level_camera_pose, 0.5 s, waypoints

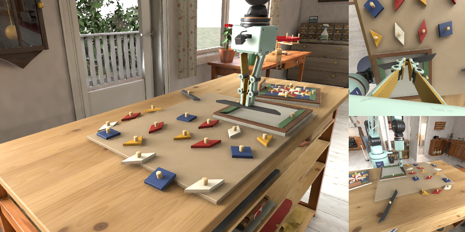R 249 269 892, -1 100 2, -56 -2 83, 11. Camera 1198, -1 35 94, 100 2 0
R562567473499600502444498583011

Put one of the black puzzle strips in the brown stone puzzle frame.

R564570469500600500453500588000
